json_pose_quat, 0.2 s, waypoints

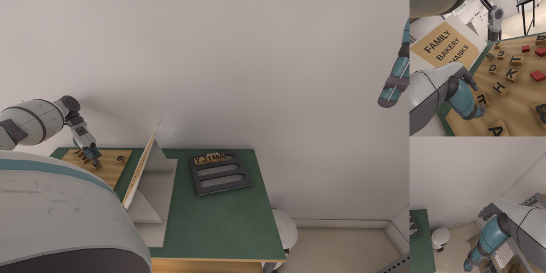R 597 76 1374, 0 0 -100, 100 0 0, 119, tips 21 -14 152, 30 130 154, 6 130 155. L 185 883 884, 1 -3 -100, -18 98 -3, 28, tips 21 -25 153, 22 -92 155, 9 -54 92. Base. Camera 154 65 1492, 53 60 -60, 75 -66 0
{"right": {"position": [0.597, 0.076, 1.374], "rotation": [0.002, 0.707, 0.707, 0.000], "gripper": 0.119, "thumb": [0.021, -0.014, 0.152], "index": [0.030, 0.130, 0.154], "middle": [0.006, 0.130, 0.155]}, "left": {"position": [0.185, 0.883, 0.884], "rotation": [0.002, -0.090, 0.996, -0.015], "gripper": 0.028, "thumb": [0.021, -0.025, 0.153], "index": [0.022, -0.092, 0.155], "middle": [0.009, -0.054, 0.092]}, "base": [0.000, 0.000, 0.000]}

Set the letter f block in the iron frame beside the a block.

{"left": {"position": [0.187, 0.882, 0.878], "rotation": [0.001, -0.090, 0.996, -0.014], "thumb": [0.022, -0.025, 0.153], "index": [0.021, -0.092, 0.155], "middle": [0.009, -0.054, 0.093]}}
